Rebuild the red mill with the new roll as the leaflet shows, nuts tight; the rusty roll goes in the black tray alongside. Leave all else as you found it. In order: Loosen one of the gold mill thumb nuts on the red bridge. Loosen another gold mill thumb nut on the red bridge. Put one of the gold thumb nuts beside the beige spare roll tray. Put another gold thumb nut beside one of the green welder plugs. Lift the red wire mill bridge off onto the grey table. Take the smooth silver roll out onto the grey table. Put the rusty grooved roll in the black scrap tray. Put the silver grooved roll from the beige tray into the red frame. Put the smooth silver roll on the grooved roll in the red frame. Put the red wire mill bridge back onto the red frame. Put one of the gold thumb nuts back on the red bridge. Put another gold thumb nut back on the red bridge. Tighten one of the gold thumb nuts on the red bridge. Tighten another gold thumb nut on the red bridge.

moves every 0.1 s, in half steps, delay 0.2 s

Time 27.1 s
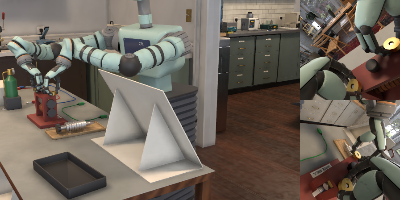C515 R376592650500600500580500440020t514523604i518557605m503555605e377564731 L398592634499600502555499584020t512478604i518445605m503445605e477563619

Rt499517495
R497500497501496502500i499488497 L495500497499496498500t505480494i499511497
Lt506481494i499510497m500505498
hold
L496502499500500500500t505482494i499510497m500504498
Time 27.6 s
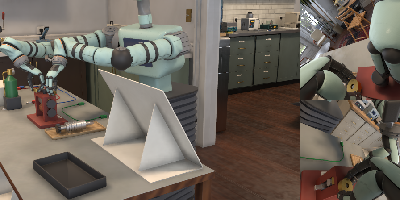C515 R376592650499600500597500475021t513523604i518556605m504555605e383559717 L398592634499600500519500598020t511478604i518445605m504445605e469557627

R498502499
Lm501504499
hold
Rt500515495i499491497m500496498 Lt503485496i499509498m500504499
R497502497499504498500t500506498i500496499m500498499 L493502498501506498500t501494499i500504499m500502499
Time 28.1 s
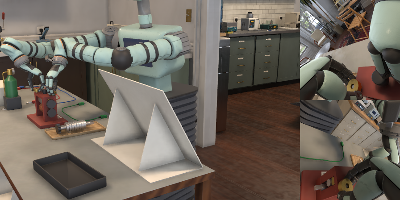C515 R376592650499600500597501475021t513522604i518556605m504555605e382559717 L398592634498600500519501598021t513478604i518445605m503445605e469557627

R497502497499512498500t500499500i500501500m500501500 L493500498501514496500t500501500i500500499m500500499
R495502497502546499500 L494502500501546496500t500501500i500499500m500499500
R494502500502584499500t500499500i500502500m500502500 L496502499501584498500t500501500i500498500m500498500
R494502502500602500500t500499500i500502500m500503500 L498502501500604500500t500501500i500497500m500497500
R496500501498608501500t500497500i500504500m500504500 L498502501500608500500t500502500i500497500m500497500
